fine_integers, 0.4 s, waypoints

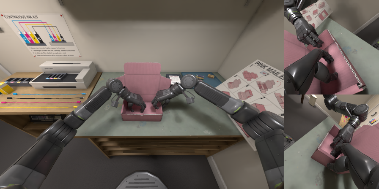R 485 -114 50, 0 7 -100, 3 100 7, 14, tips 14 34 126, 22 60 119, 3 66 125, -12 39 58, -22 38 54. L 487 26 18, 1 -2 -100, 2 100 -2, 41, tips 16 -19 124, 22 -76 126, 5 -75 125, -9 -38 58, -21 -38 54. Base. Head -1 38. Camera 132 0 510, 71 -1 -70, -1 -100 0
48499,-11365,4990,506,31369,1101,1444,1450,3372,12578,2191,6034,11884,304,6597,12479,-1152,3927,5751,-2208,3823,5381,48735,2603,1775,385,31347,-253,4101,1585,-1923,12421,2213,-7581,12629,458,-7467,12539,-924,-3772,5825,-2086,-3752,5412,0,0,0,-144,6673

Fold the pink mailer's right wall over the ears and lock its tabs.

48552,-11687,4650,545,31445,1179,0,1475,3715,12497,2098,4741,11257,455,4706,11664,-794,3568,5995,-2118,3814,5398,48550,2857,181,478,31401,2,2604,1477,-2404,12377,2333,-7124,12590,461,-7465,12535,-950,-3801,5815,-2045,-3750,5412,-2,-3,-4,-156,6671
